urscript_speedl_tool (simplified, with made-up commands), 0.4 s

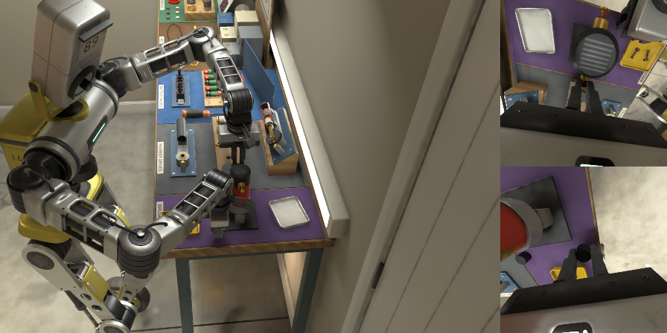R -42 1098 915, -1 99 12, 13 12 -99, 25. L 9 973 1060, 1 100 -4, -99 0 -13, 10. Base. Camera 1144, 3 68 73, 100 -4 0

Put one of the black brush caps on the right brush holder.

right: speedl(in_tool([0.035, -0.009, -0.055, 0.71, -0.01, 0.03]), a=5)
right: rq_move(252)
left: speedl(in_tool([0.007, -0.001, -0.001, -0.02, 0.01, 0.00]), a=5)
left: rq_move(205)
set_base([0.000, 0.000, 0.000])
